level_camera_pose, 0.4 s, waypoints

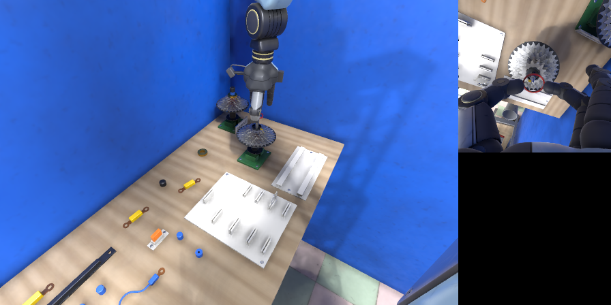R 88 412 661, -1 100 -1, 24 2 97, 32, tips 0 -30 158, 30 100 173, 0 25 160, -30 100 173. Camera 597, -1 66 75, 100 1 0
R522603415499600499524502597032t500500500i500500500m500500500r500500500

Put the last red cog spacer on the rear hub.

R522612415499600499524501597017t500503498m500494498
